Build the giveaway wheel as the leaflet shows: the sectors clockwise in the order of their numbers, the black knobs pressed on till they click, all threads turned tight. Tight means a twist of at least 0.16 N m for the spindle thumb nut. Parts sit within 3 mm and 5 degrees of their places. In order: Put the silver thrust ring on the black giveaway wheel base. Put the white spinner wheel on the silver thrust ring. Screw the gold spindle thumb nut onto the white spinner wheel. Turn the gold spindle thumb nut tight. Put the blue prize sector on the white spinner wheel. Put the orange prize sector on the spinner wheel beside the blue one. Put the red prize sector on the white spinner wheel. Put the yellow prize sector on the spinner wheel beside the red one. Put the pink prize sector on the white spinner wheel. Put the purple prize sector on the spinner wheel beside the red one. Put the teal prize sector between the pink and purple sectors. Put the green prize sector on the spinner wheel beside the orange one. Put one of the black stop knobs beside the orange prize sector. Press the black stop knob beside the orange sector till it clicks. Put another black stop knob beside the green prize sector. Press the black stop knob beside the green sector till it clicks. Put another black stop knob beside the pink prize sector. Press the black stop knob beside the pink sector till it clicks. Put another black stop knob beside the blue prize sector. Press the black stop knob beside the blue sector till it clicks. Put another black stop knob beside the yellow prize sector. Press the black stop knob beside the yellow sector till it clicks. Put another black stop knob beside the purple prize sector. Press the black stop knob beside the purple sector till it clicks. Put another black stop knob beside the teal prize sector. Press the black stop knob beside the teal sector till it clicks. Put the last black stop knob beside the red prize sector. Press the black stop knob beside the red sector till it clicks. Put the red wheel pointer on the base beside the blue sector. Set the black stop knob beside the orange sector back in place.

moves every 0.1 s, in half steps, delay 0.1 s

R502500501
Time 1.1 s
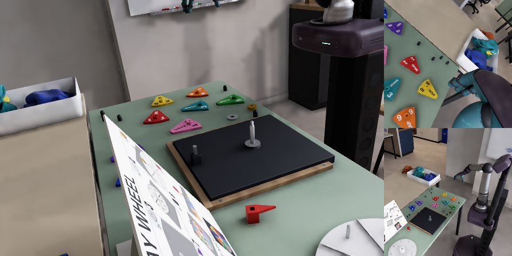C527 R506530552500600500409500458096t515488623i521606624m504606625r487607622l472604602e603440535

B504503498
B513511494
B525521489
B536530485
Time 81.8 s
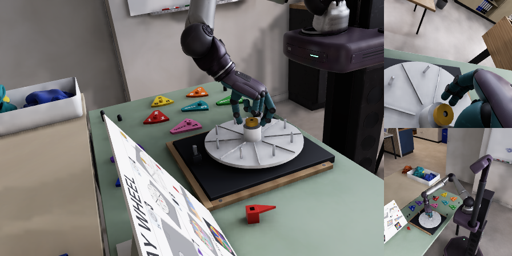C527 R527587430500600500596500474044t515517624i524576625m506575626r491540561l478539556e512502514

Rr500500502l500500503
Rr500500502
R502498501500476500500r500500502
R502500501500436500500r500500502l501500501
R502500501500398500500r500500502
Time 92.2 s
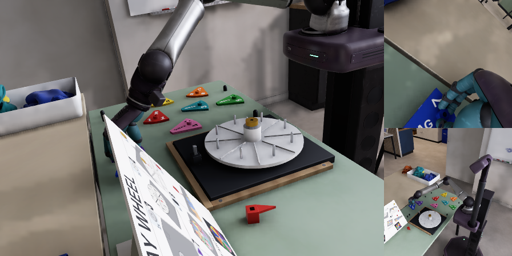C527 R450594416500600500407500463011t515532624i523557625m507558625r491540560l479539554e510506502

R615432512500460500500t501511497i499494498m499494498r500501497l500501498e523436571
R631448514500454500500t501512497i498494498m499493497l500501498e525444572
R639458515500452500500t501514496i498493498r500501498e527450566
R643466516500452500500t501515496m500493497r499501499l500501499e528454562
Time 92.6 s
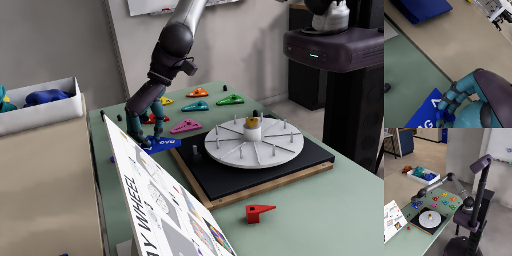C527 R469584418500600500418500443011t515532624i523557625m506558625r490541558l479540552e514496514

R646472514501452498500r499501499e528460556
R646480514501450498500r500501499l500501499e528466549
R641492515501452498500e522478540
R621514512501458498500
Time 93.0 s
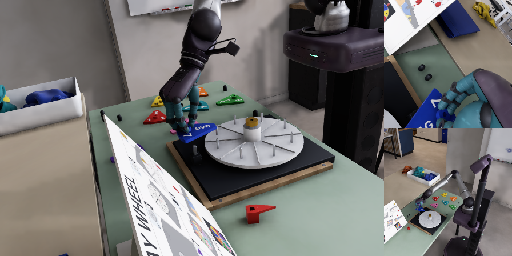C527 R492581420499600501436500423010t515532624i523557625m507558625r490542556l478541551e518490522

R593532510499468498500r500502499
R557532506
R528520504t502512496i499494498
R512508503500496500500t502510497i499495498m499495497
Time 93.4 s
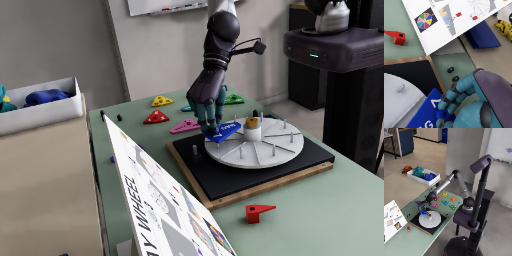C527 R504585421500600500447500415010t515532624i524557625m507558625r490543556l478541551e518491524

hold
Rt501510497
Rm500495498
R502498501
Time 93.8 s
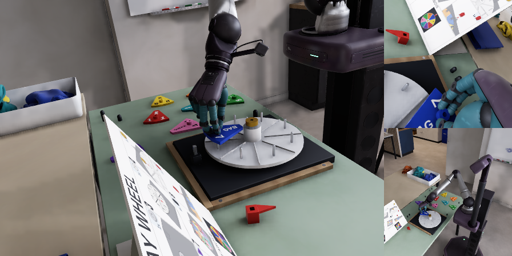C527 R504585422500600500448500414011t515532624i524557625m506557624r490543556l478541551e518491524

hold
R502498499
hold
hold
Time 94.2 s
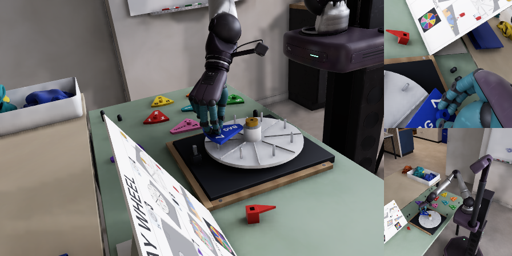C527 R504585421500600500448500414011t515532624i524557625m506558624r490543556l478541551e518491524

hold
hold
R500500500500512500500
R498502499500522500500
R498506499500522500500
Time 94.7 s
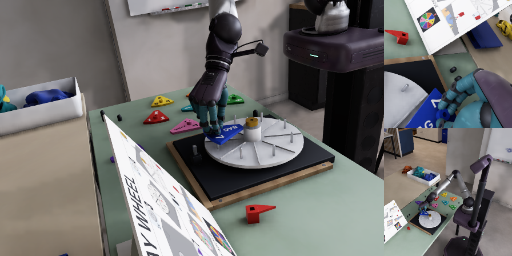C527 R504586421500600500444500417011t515532624i524557625m506558625r490543556l478541551e518492523

R500512500
R501526502
R501538502e484538498
R501542502
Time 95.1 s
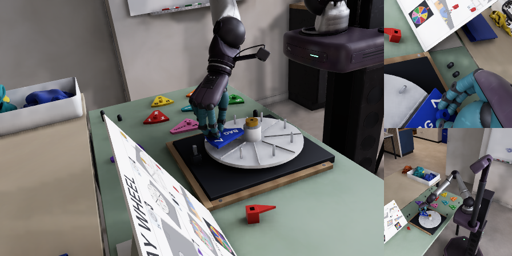C527 R504589421500600500439500420011t515532624i524557625m506558625r490543556l478541551e516495522

R502540501
R502526501
R502514501
hold
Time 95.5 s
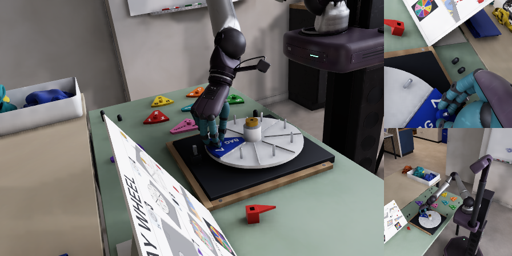C527 R504594421500600501439500420011t515532624i524557625m506558625r490543556l478541551e514499522

hold
hold
R501490502
R501484502
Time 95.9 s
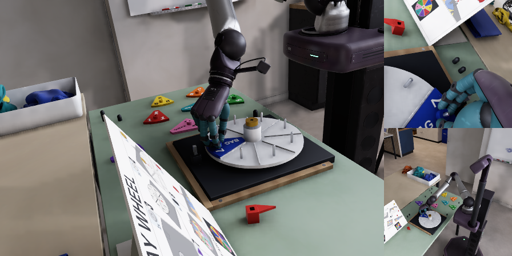C527 R504595421500600500439500420011t515532624i524557625m506558625r490543556l478541551e514499522

R499484502497502495500
R499492502496502491500
R498504501
R499514502497500495500
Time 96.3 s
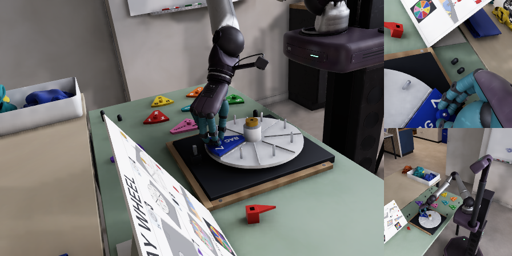C527 R504593421504600499439502421011t515532624i524557625m506558625r490543556l478541551e515498523

R502516501
hold
hold
hold
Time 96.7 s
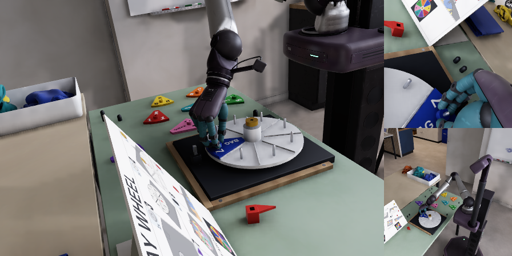C527 R504595421504600498439501421011t515532624i524557625m506558625r490543556l478541551e515500523

hold
Rt500505499i500498499m500497499
R501498502t500499500i500499500m500499500
Rt500498500i500502500m500502500
Rt500496500i500504500m500504500
Rt500492500i501512500m500511500r500499502l500499501
Rt500491500i500511500m500510500r500496504l500498505
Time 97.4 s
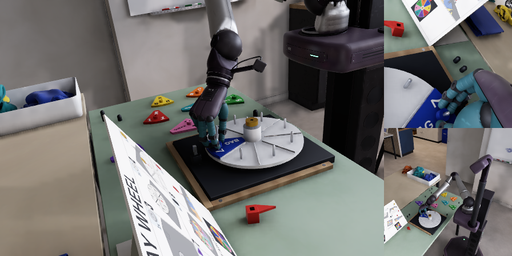C527 R504595421504600499439502421021t515527624i524562625m506563625r490543556l478541551e515499523

Ri500507500r500499505l500499504
Rt500499500i499502500r500499503
Rt500503500m500502501r499501504l501499504
Rl501499504
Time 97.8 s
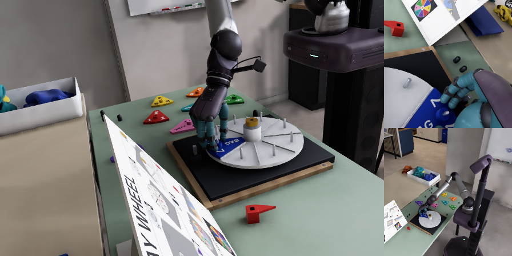C527 R504595421504600498439502421032t515522624i524569625m506570625r490541561l478540556e515499523

R502480501r500501503e504492501
R502448501r500500502l500500502e515464506
R499430518500508500500m501500500
R496432551500522500500m500499500r500499501
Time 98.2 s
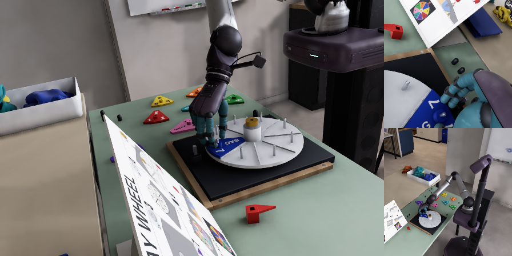C527 R504589421504600498438501421031t515524624i523569625m506571626r490541565l478539559e516495524

R495452584500536500500r500499501
R493474604500546500500e542468570
R493490612500550500500e542482572
R490498616502552501500e540492572
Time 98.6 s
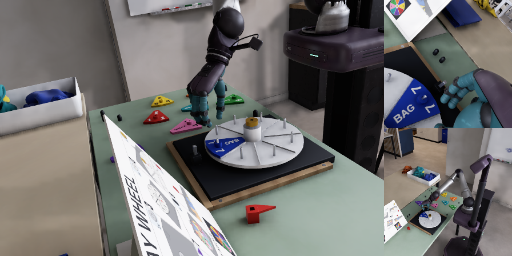C527 R502583436504600497422501437030t515524624i523569625m506570626r490540566l478539560e523489534

R492504616502552501500
R492504616501552502500
R492506616501552502500e543492560
R492506616502552501500e544494556
